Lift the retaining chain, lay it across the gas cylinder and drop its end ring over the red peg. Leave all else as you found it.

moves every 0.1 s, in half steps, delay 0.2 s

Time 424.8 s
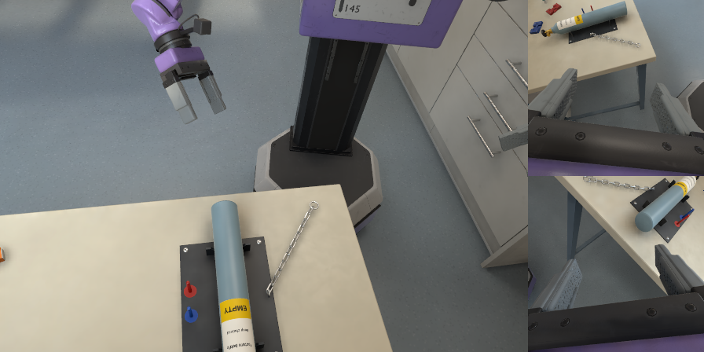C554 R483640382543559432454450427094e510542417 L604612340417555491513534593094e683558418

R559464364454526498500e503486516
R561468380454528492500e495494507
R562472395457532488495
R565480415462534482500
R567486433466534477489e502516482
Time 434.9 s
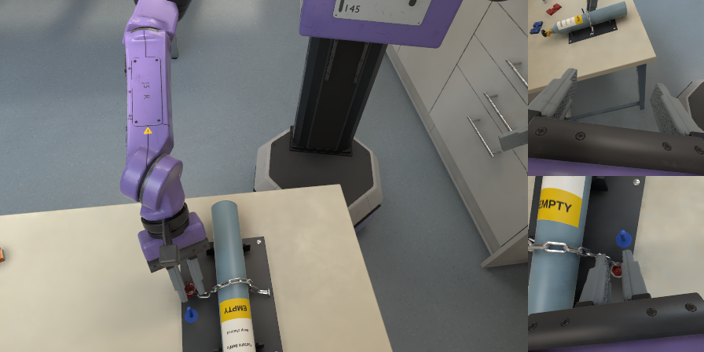C554 R482663304523586454411500455019e466590409 L604612340417555492513534593094e683558418

hold
R500488500
R499470502
R497442509e491460514
R491414518
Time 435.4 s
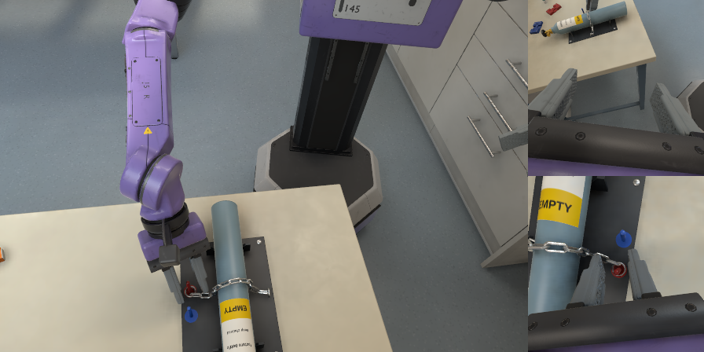C554 R482662304523586454411500455032e466590409 L604612340417555492513534593094e683558418

R484394531
R480386544
R476398549
R478418547
R483446534
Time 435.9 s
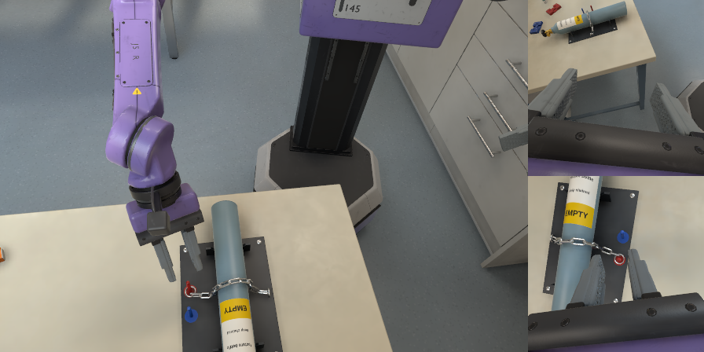C554 R479646308522586454411499455032e462581414 L605612340417555492513534593094e683558418

R490470522
hold
hold
hold
hold
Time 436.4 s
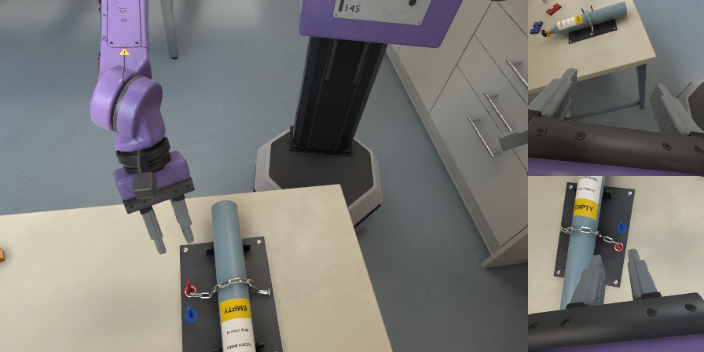C554 R477637314522586454411499455032e457576422 L605612340417555492513534593094e684558418

hold
hold
hold
hold
hold
